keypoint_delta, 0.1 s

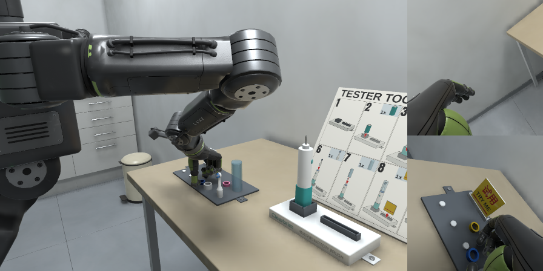R -22 370 785, 1 100 2, 49 -2 87, 18, tips 17 24 106, 17 70 108, 6 44 74, -10 40 66, -21 39 60. L -350 127 1188, 0 100 0, -85 0 -53, 96, tips 15 12 123, 21 -106 124, 4 -106 125, -13 -107 122, -28 -104 102. Base. Camera 379, -1 28 96, 100 5 0

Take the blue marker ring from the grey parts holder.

R500506500498500496503500504t500500500i499500500m500500500r500500499l500500500 L500500500 B500500500
